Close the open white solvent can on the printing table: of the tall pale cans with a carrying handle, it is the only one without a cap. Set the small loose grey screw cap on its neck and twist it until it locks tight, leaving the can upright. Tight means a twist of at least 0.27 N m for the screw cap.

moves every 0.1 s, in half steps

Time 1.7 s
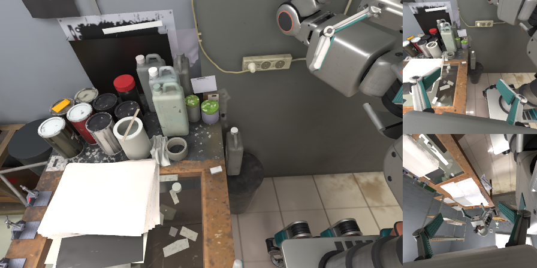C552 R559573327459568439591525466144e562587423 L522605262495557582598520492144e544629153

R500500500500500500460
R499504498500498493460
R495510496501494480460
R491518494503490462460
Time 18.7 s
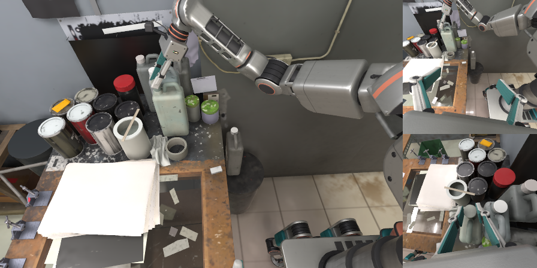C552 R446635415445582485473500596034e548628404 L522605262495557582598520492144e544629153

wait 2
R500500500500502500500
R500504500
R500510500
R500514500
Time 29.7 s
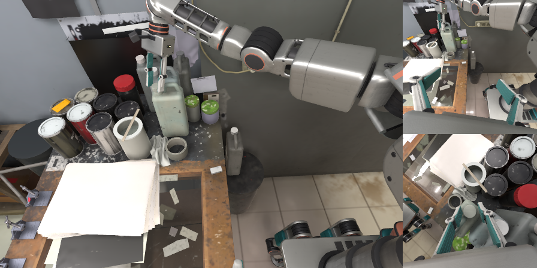C552 R445639414477593471422500562045e532596394 L522605262495557582598520492144e543629153

R500500500500500500477
hold
hold
hold
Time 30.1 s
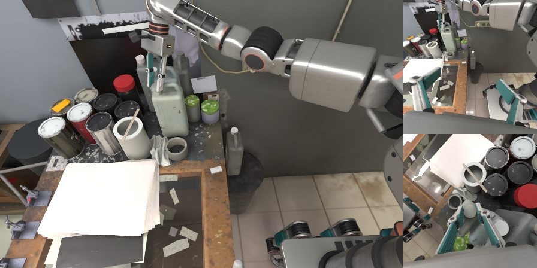C552 R445639414477593470421500562033e532596394 L522605261495557582598520492144e543629153

R500500500500502500500
R500502500500518500500
R500504500500536500500
R502506499500560500500
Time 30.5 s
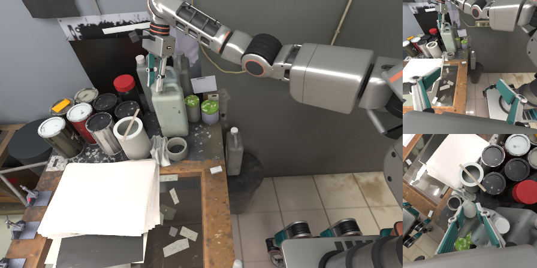C552 R445639414475593472426500567033e533602395 L522605262495557582598520492144e543629153

R502508499500580500500
R503508498500596500500
R503508498500604500500
R503508498499606498500
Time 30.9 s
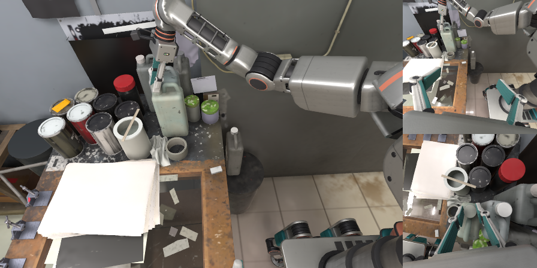C552 R445639414464593490472499596033e538618397 L522605262495557582598520492144e543629153

R502508496499606498500
R501510497499606498500
R501510497499606498500
R501508497500608500500
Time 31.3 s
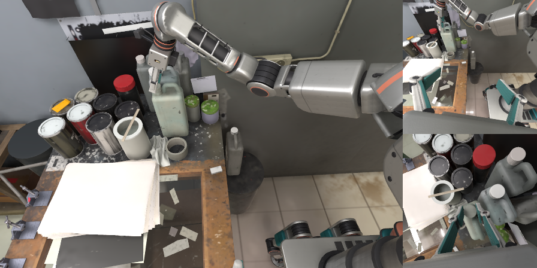C552 R445639414464593511528500596033e539623396 L522605261495557582598520492144e543629153

R502508499500606500500
R501506497500598500500
R501502497498584501500
R502502499498558501500
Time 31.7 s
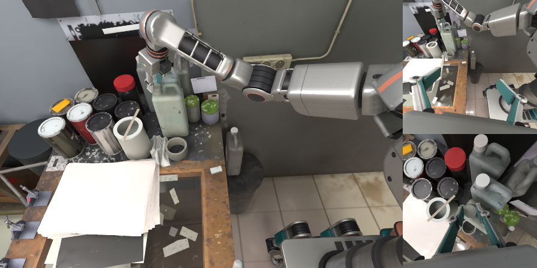C552 R445639414474593527572500570033e534623389 L522605262495557582598520492144e543629153

hold
R502502499500514500500
hold
hold
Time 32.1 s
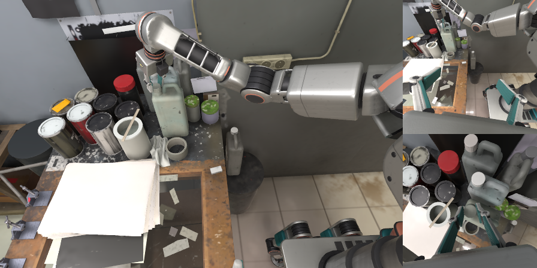C552 R445639414476593530578500563033e533622387 L522605262495557582598520492144e543629153

hold
R500502500500500500512
hold
hold
hold
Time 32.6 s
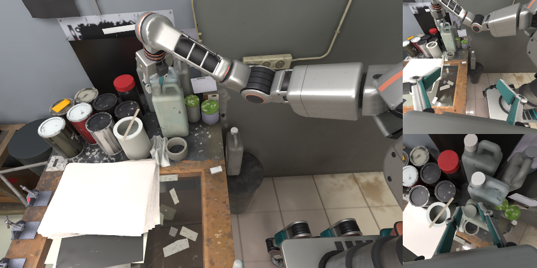C552 R445639414476593530578500563045e533622387 L522605262495557582598520492144e543629153

R500500500500498500500
R498498501500478500500
R497498502499452498500
R497498502499420498500
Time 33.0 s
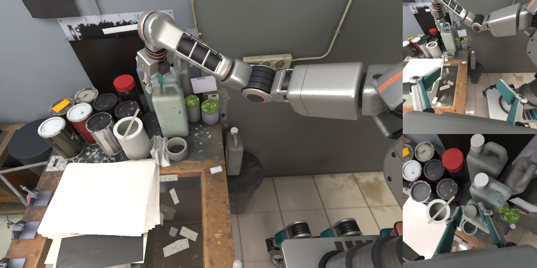C552 R445639414474593527572500569045e534622388 L522605261495557582598520492144e543629153

R497500502499398498500
R498500501498384501500
R499498498498378501500
R501498497498374501500
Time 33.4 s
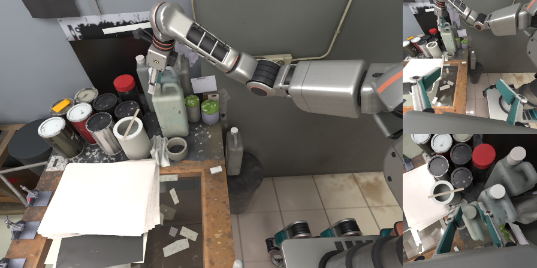C552 R445639414464593505514500599045e538623395 L522605262495557582598520492144e544629153

R501498497498374501500
R499500498498374501500
R499498498499376503500
R501500497499388503500
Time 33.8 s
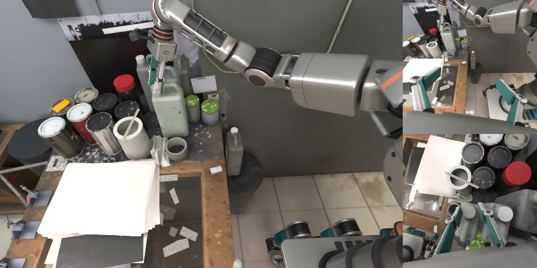C552 R444639414467593483456501590045e537614397 L522605262495557582598520492144e544629153

R501498497499406503500
R503500498501436502500
hold
hold
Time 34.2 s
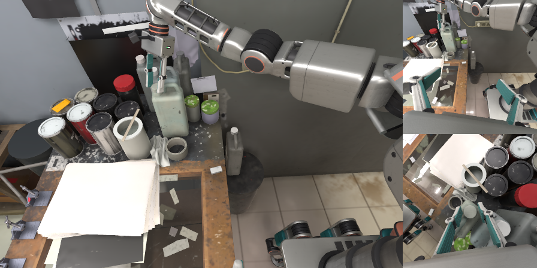C552 R445639413477593470422501563045e533598394 L522605261495557582598520492144e543629153

R499500503
hold
hold
R500500500
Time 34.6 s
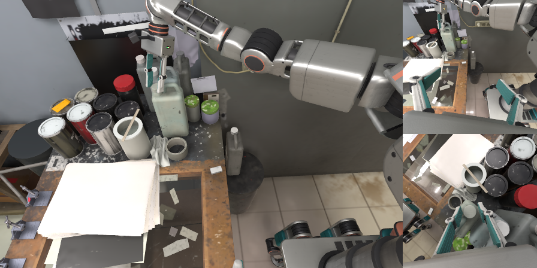C552 R445639413477593471422500562045e532597394 L522605261495557582598520492144e543629153

R500500500500498500477
hold
R500500500
hold
R500500500500502500500
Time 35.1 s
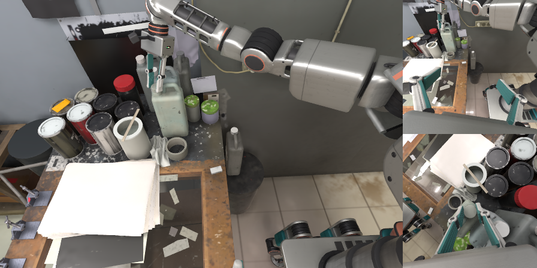C552 R445639413477593470421500561033e532597394 L522605261495557582598520492144e543629153

R500502500500514500500
R500504500500530500500
R502506499500554500500
R502508499500576500500
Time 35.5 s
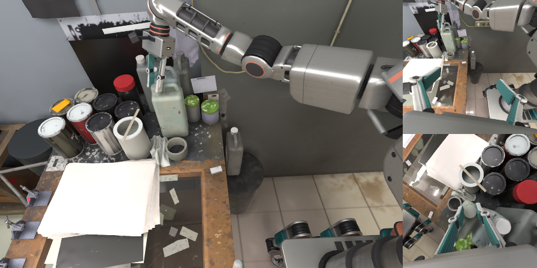C552 R445639413473593474430500571033e534605395 L522605261495557582598520492144e543629153

R502508499500592500500
R503508498500600500500
R503508498500604500500
R503510498500606500500e514556493
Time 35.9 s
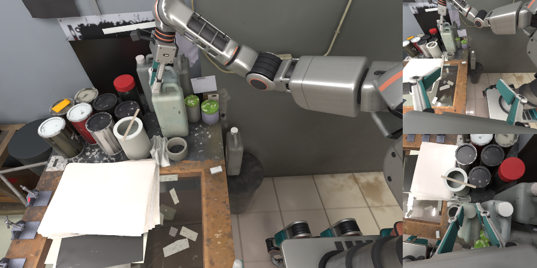C552 R445639414463593491474500597033e539619398 L522605262495557582598520492144e543629153

R502510496499606498500e501540480
R501510497499608498500
R501510497499608498500
R501508497500608500500
